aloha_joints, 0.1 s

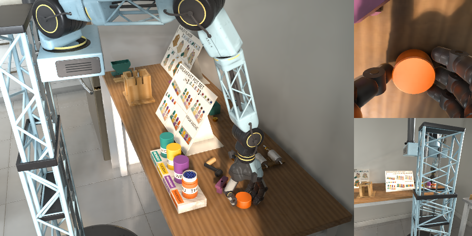R joints 41 77 12 92 -46 16 -2, 607 -330 28, 1 0 -100, 99 15 1, 55, tips 0 -39 176, 30 34 178, 0 39 179, -30 33 178. Torso joints 875. Base. Camera 157 -1294 969, 18 85 -50, 97 -23 -3
[0.710, 1.341, 0.210, 1.599, -0.804, 0.283, -0.032, 0.36, 0.000, -0.039, 0.176, 0.030, 0.034, 0.178, 0.000, 0.039, 0.179, -0.030, 0.033, 0.178, 0.875, 0.000, 0.000, 0.000]

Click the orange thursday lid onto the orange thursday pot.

[0.709, 1.342, 0.210, 1.599, -0.804, 0.283, -0.031, 0.25, 0.000, -0.015, 0.168, 0.030, 0.026, 0.175, 0.000, 0.025, 0.175, -0.030, 0.025, 0.175, 0.875, 0.000, 0.000, 0.000]
